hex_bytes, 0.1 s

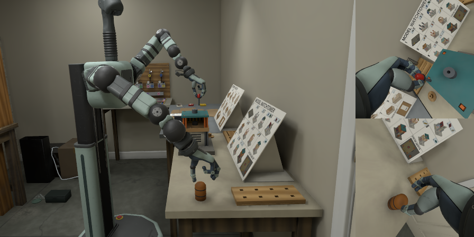R 73 389 832, 0 100 2, 97 -1 24, 52, tips 12 7 105, 20 72 105, 5 71 105, -9 34 55. L 109 195 1445, 1 100 1, -96 1 29, 12, tips 12 -26 105, 20 -51 106, 5 -50 105, -8 -34 53. Base. Camera 1267, -1 22 98, 100 4 0

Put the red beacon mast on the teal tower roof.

8008008008008008005AA8008008008008008008008008008008008008CA8307E5800800800FFF800800800800800800800800800800800800800800800
